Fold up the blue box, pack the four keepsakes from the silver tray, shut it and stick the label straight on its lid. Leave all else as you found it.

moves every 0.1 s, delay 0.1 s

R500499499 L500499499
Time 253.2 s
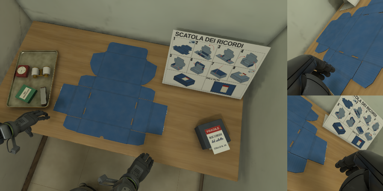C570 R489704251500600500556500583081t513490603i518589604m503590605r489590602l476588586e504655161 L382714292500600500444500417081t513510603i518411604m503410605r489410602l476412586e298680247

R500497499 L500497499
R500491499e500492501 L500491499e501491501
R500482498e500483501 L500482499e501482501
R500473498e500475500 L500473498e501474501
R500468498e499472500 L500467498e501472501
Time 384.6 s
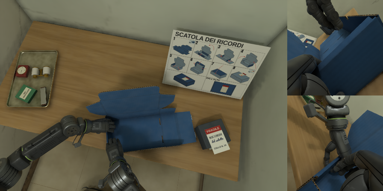C570 R463726265497600507460493591070t513498605i517581606m504581605r489582602l477582589e521704186 L452745292520598503403520488010t514468601i517445604m504445604r490444601l477442592e362704243

L498501499499499510500t502479490i500518494r500502500l500504499
L498501499499499509500t502479490m500509498r500502500l500503500e509488507
L499501499499500507500i499517494l500501500
L498501499500500506500t502479489i498517493m500509497
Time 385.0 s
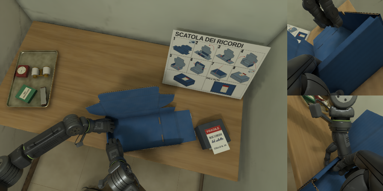C570 R463725265497600507460493591070t513498605i517581606m504581605r489582602l477582589e521704186 L451745292509600501401509487004t514465601i519449604m504449603r490447601l477447591e365701245

L498502499500500504500
L498502499500500503500t502478489i498518493m500510497r500502500l500501500
L498502499499500503500
L498502499499500503500
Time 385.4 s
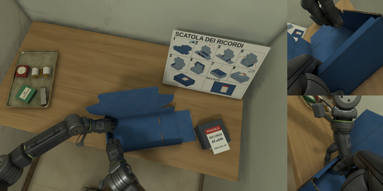C570 R463725265497600507460493591070t513498605i517581606m504581605r489582602l477582589e521703186 L451745291505600501401505487003t513466602i516450604m503450604r490448601l477447591e366699246

L498503499499500503500t503476487i501518492m501509496r500502500
L498503500500500503500
hold
Lt501474487i495516493r500502500
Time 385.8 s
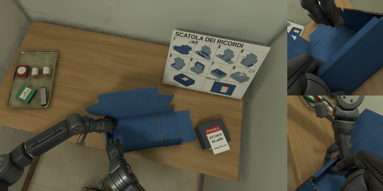C570 R463726265497600507460493591070t513498605i517581606m504581605r489582602l477582589e521703186 L451745292501600500401501487003t515467602i523452604m504451604r490450601l477448591e367698247

L498503498
hold
Li494516492r501503499
R499500500
R493503504500498500500
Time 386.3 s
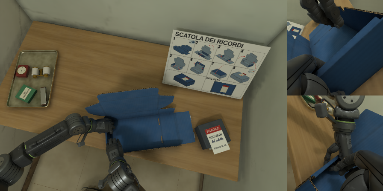C570 R463725265497600507460493591070t513498605i517581606m504581605r489582602l477582589e521703186 L451745291501600501401501487003t514467603i521451604m504451604r490450601l477448591e367698247

R487508508500497500500
R487511508500497500500
R492512504
R496511501500499500500
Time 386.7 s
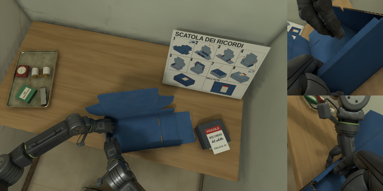C570 R460728267497600506458493590070t513498605i517581606m504581605r489582602l477582589e518705188 L451745291501600500401501487003t513467603i518451604m504451604r490450601l477448591e367698247

R499511500 L498504500
R499512500 L498505500t502475487m500508497r500504498
R500515500i501500499 L499506500
hold
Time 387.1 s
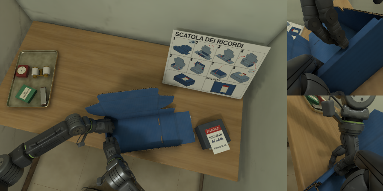C570 R459730267496600508457491590070t513498605i517581606m504581605r489582602l477582589e518706187 L451745291501600501401501487003t513467603i518451604m504451604r490450601l477448591e367698247

Rt499499500 L499507501
Ri502498501
hold
Ri502497502
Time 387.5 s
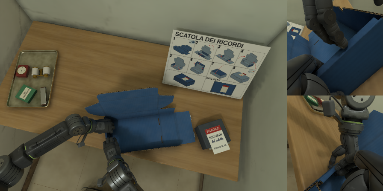C570 R459730267495599510457489590072t513498605i517582604m504581605r489582602l477582589e518706186 L451745291501600501401501487003t513467603i518451604m504451604r490450601l477448591e368698246

hold
hold
Ri502497501 Lt502481491i499513494m500506497r500503499
Ri502496501 Lt500493497i499504498m500502499r500501500
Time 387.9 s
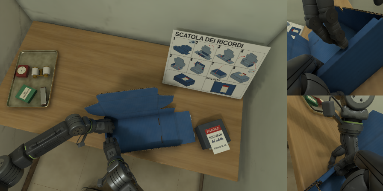C570 R459730267495599511457488590072t512497605i517582605m504581605r489582602l477582589e518707186 L451745291501600501401501487003t513467603i518451604m504451604r490450601l477448591e368698246

Lt500501500i500499500m500499500r500499500l500499500
Lt500501500i500499500m500499500r500499500l500498500
Lt500501500i500498500m500498500r500498500l500497500
Lt500502500i500498500m500498500r500497500l500497500
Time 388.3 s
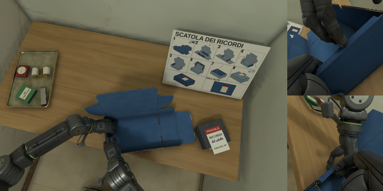C570 R459731267494599510457488590071t512497605i518581605m504581605r489582602l477582589e518707186 L450747291500600501401500487007t513469603i518449604m503449604r490449601l477446591e368698246

R499511500 Lt500507500i500494500m500494500r500494500l500494500
Lt500510501i500493501m500493501r500494500
Ri502496501 Lm500495501r500495501
Lt500505501l499498500
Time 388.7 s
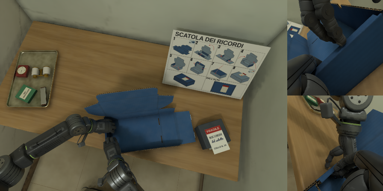C570 R459731267495599510457488590071t512497605i518581605m504581605r489582602l477582589e518707186 L450747291500600501401500487021t513477603i518443605m503443605r489443601l477441591e368698246

hold
hold
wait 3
Ri501496502
hold
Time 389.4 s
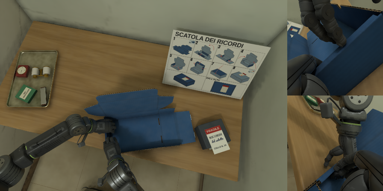C570 R459731267495599510457488590071t512497605i518581605m504581605r489582602l477582589e518707186 L450747291500600501401500487026t512480604i518441605m503442605r489441602l477439591e368698246

hold
hold
Ri501496500
hold
L499501501
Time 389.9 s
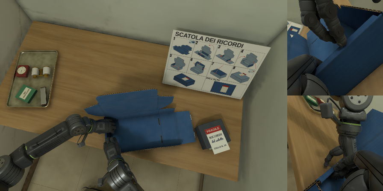C570 R459731267495599510457488590071t512497605i518581606m504581605r489582602l477582589e518707186 L450747291500600501401500487026t512480604i518441605m503442605r489441602l477439591e368698246

Ri501496500 L499501502
hold
hold
hold
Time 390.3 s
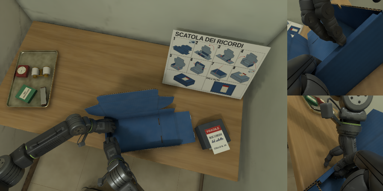C570 R459731267495599510457488590071t512497605i518581605m504581605r489582602l477582589e518707186 L450747291500600501401500487026t512480604i518441605m503442605r489441602l477439591e368698246

R502499498 L499486500
R508488497496500498500 L499472499
R522482502499501499500i501494502 L499460498
R536479508503503500500i500497501 L500458495500498499500
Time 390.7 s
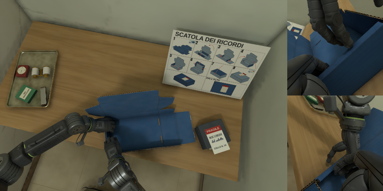C570 R460729267496600508457491590070t512497605i519578605m504581605r489582602l477582589e518706187 L450742292500600501401500487026t513480604i518441605m503442605r489441602l477439591e367697247

R547482513507504502500i499502500 L504463489502493497500
R552486517508504503500i499504499 L509471485504488494500
R554490519509505503500 L512483482506484492500
R555491520509505503500 L513491480506483491500
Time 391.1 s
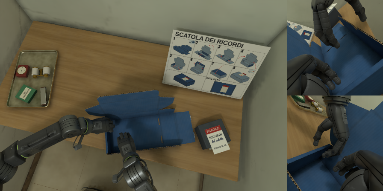C570 R476723273493599515461483591071t512497605i518580606m504581605r489582602l477582589e524701183 L452729289504600504403505478026t513480604i518441605m503442605r489441602l477439591e363694248

R555491519509505503500 L513495480506482490500
R555491519509505503500 L513496479506482489500
R555491519509505503500 L513496479507481489500
R552492518509505503500 L513497479507481490500e504522488
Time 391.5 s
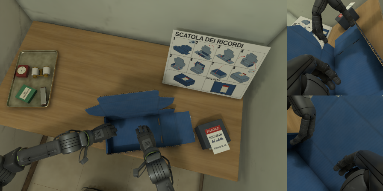C570 R495720280490596526467473590071t512497605i518581605m504581605r489582602l477582589e528698178 L457728282514598514411518458026t513480604i518441605m503442605r489441602l477439591e360699246

R536494513 L514497480507481490500e509523486
L514497480506482490500
L514497480506482490500
L513497480507482490500
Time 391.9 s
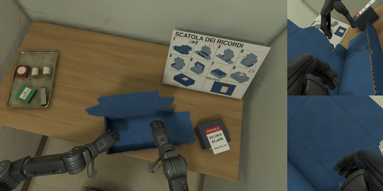C570 R507718285489594532471466590071t512497605i518581605m504581605r489582602l477582589e530697178 L463726276521595525425532442026t513480604i518441605m503442605r489441602l477439591e362707241

L513497480507481490500
L513498480507481490500
L514500481506480491500
L514505483504480493500
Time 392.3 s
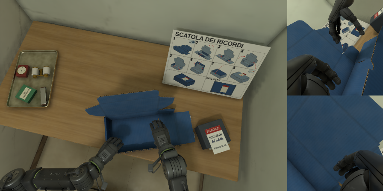C570 R507719285489594532471466590071t512497605i518581605m504581605r489582602l477582589e530697178 L468725270525589537444545430026t513480604i518441605m503442605r489441602l477439591e369716233

L513513488501480496500
L512522492498480499500
L510529497495481502500
L508531499493483503500
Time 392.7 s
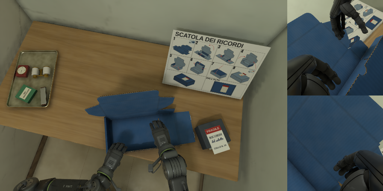C570 R507719285489594532471466590071t512497605i518581605m504581605r489582602l477582589e530697178 L473730266519588543465547419026t513480604i518441605m503442605r489441602l477439591e380722224

R499499499 L504522500494489502500
L501512500
hold
hold
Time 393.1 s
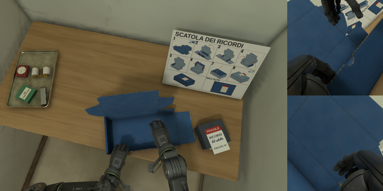C570 R507719285489594532471466590071t512497605i518581605m504581605r489582602l477582589e530697178 L474738266512591539474541413026t513480604i518441605m503442605r489441602l477439591e388723220

hold
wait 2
L499498499e503502496
R498499499 L498498498e503503494
hold
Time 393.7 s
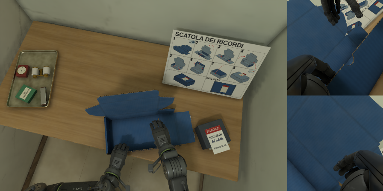C570 R507719285489594532471466590071t512497605i518581605m504581605r489582602l477582589e530697178 L474738266512591539474541413026t513480604i518441605m503442605r489441602l477439591e388723219

hold
L499499499
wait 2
Rt500498500i500502500m500503500r500502500l500502499 Lt500496500i500504500m500505500r500505500l500506501
L499500499
Lt500496500i500504500m500505500r500505500
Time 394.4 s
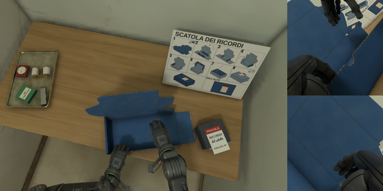C570 R507719285489594532471466590072t512497605i518581605m504581605r489582602l477582589e530697178 L474737266512591539474541413024t513479604i518442605m503443605r489442602l476440591e388724218

Lt500497500i500504500m500505500r500505500l500506500
Lt500497500i500504500m500505500r500505500l500506500
Lt500497500i500505500m500505500r500505500l500506500
Lt500497500i500505500m500505500r500506500l500506500
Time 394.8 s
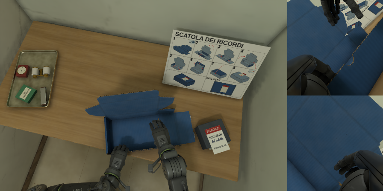C570 R507719285489594532471466590076t512495605i518583605m504583605r489583602l477583588e530697178 L474738266512591539474541413014t513475604i518447605m503449605r489449602l476448592e388724218

Lt500496500i500505500m500505500r500506500l500506500
Lt500496500i500505500m500505500r500506500
Lt500496500i500501500m500504500
hold
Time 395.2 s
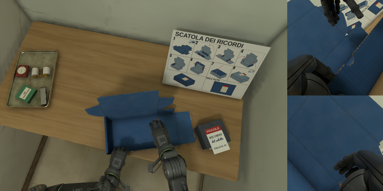C570 R507719285489594532471466590076t512495605i518583605m504583605r489583602l477583588e530697178 L474738266512591539474541413004t513471604i518452606m503455605r489456603l476455592e388724218

Lt501488496i499508497m500503498r500503500l500503500
Lt503477489i498515493m500505496
Lt502480491i499514494m500504497
Lt502481491i500514494
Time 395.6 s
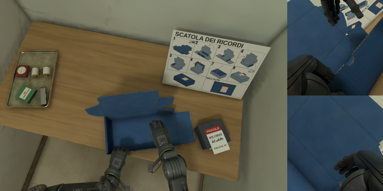C570 R507719285489594532471466590076t512495605i518583605m504583605r489583602l477583588e530697178 L474738266512591539474541413000t513467604i517453605m503459604r489459603l476458592e388724218

L499499500500500500500t501481491i501515494m501505498
Lt501478489i498516493m501506497
Lt501475486i496518491m501507496
L500499499t500470482i493518490
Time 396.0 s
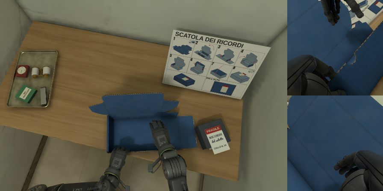C570 R507718285489594532471466590076t512495605i518583605m504583605r489583602l477583588e530697178 L474738266512591539475541412000t516467604i523455605m503460604r489460603l476459592e388724218

hold
Lt500472484i496519490m501507496
Lt501473485
R493499495500501500500 L492499501500502500500
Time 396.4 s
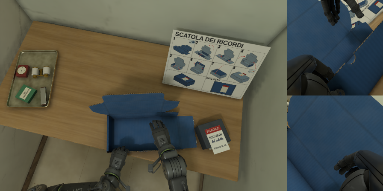C570 R507719285489594532471466590076t512495605i518583605m504583605r489583602l477583588e530697178 L474738266512591539474541412000t515465603i518454605m503458604r489460603l476459592e389724218

R485499487500502500500 L481499504500506500500
R477500479499503499500 L469499507500510500500
R473500475498503499500 L463498509501512500500
R471500474498503499500 L462498510501513500500
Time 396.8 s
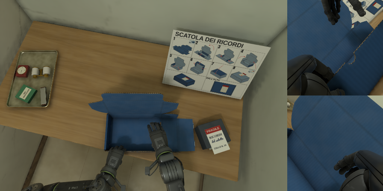C570 R504719281490594532473466590076t512495605i518583605m504583605r489583602l477583588e530698175 L469738267514591538469540414000t515465603i518454605m505458605r489460603l476459592e382725219

R472500474498503500500 L463499510500513500500e450496513
R472501474497503500500 L463500510500512500500t500475486i498520490m499510494r500501499e450493513
R472500474497504500500 L463499511500512500500t499476486m499511493r501505497
R472501475497504500500 L462499512500512500500
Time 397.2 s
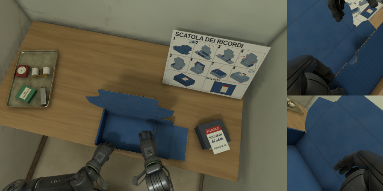C570 R494719272492595530477469592076t512495605i518583605m504583605r489583602l477583588e531699170 L457737270519591536456541420000t517463602i518454605m506457605r489460603l476459592e365724223

R472501475498503500500 L463499512500513500500
R472501475498503500500 L463500512500513500500t497476486
R472501474498503499500 L463500513500513500500
R472500474497503499500e497506498 L463500513500513500500
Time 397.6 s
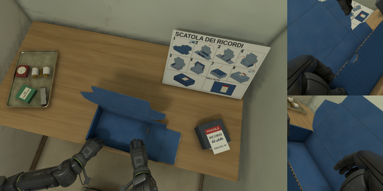C570 R485720264494596528481471594076t512495605i518583605m504583605r489583602l477583588e530702167 L445737274524591532445541427000t517464602i518454605m506458605r490462601l476459592e348720226

R472500474497503499500 L464499514500513500500t496476486i498521489m498511493r501502499
R472501474497503500500 L464500514500513500500
R472501474498503500500 L464500515500513500500
R478501479498503500500 L470500512500511499500t495477487e470469507
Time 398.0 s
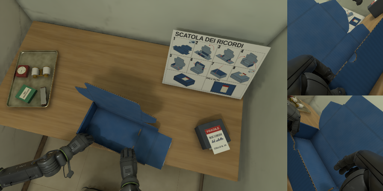C570 R476720255496597526484474595076t512495605i518583605m504583605r489583602l477583588e529705166 L432737279529591528434540437000t517463602i517454605m505458604r490462601l476459592e333711228

R486500487
L493500503
hold
hold
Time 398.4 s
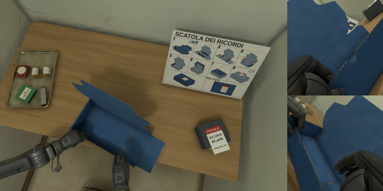C570 R470720249496597524487475596076t512495605i518583605m504583605r489583602l477583588e527708167 L425738282532591525428541443000t516464602i517453605m504458604r490463601l476459592e325703229

Lt494477487
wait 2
R501500499
Lt493477487r500501500
hold
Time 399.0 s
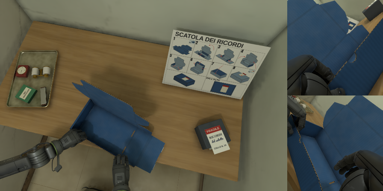C570 R470720249496597524487476596076t512495605i518583605m504583605r489583602l477583588e527707167 L425738282532591525428541443000t516464602i517454605m504458604r490463601l476459592e325703229

hold
hold
B500504499
Lt492477487 B500517498
B501533496
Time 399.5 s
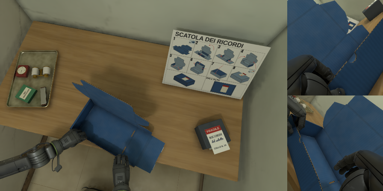C570 R470720249496597524487476596076t512495605i518583605m504583605r489583602l477583588e526707166 L425737282532591525428541443000t516464602i517453605m504458604r490462601l476459592e324703230

B502545494
B502548493
B501543494
L503500498 B500530496
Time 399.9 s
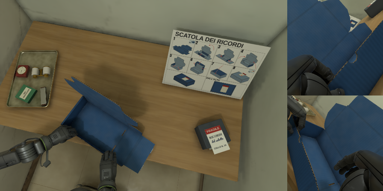C570 R455720254497597524488476596076t512495605i518583605m504583605r489583602l477583588e511708170 L411738287533591524428541444000t515464602i517454605m504458604r490462602l476459592e310703236

hold
hold
hold
hold
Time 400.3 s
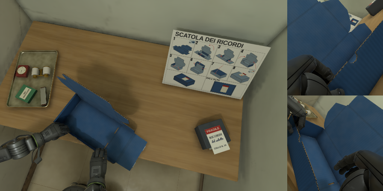C570 R449720255497597524489476596076t512495605i518583605m504583605r489583602l477583588e504707170 L404737289533591524427541445000t515464602i517454605m504458604r490462602l476459592e304703239

hold
hold
hold
hold
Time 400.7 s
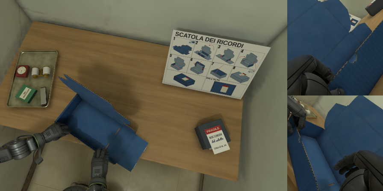C570 R449720255497597524489476596076t512495605i518583605m504583605r489583602l477583588e504707171 L405738289533591524427541445000t515464602i517454605m504458604r490462602l476459592e304703239

L501499501500497500500
L501499502500495500500
L501499502500495500500
hold
